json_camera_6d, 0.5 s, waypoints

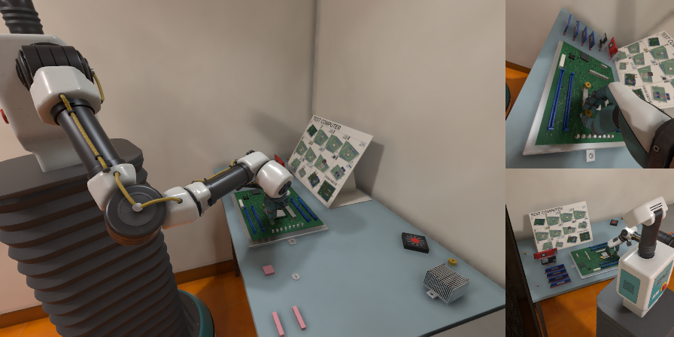R 63 157 760, 5 90 43, 11 -44 89, 9, tips 15 36 123, 24 59 125, 6 60 125, -10 40 63, -21 39 57. Base. Camera 510, -6 -91 -41
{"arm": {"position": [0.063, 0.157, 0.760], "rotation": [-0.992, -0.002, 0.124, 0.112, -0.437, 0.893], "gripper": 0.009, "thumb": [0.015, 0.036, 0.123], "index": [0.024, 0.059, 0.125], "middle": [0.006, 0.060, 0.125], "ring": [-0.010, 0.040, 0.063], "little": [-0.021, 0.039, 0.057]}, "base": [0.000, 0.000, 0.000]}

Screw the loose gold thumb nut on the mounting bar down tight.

{"arm": {"position": [0.062, 0.156, 0.761], "rotation": [-0.503, -0.326, 0.801, 0.860, -0.280, 0.426], "gripper": 0.000, "thumb": [0.015, 0.042, 0.121], "index": [0.023, 0.053, 0.123], "middle": [0.006, 0.054, 0.123], "ring": [-0.010, 0.040, 0.059], "little": [-0.021, 0.040, 0.053]}, "base": [0.000, 0.000, 0.000]}
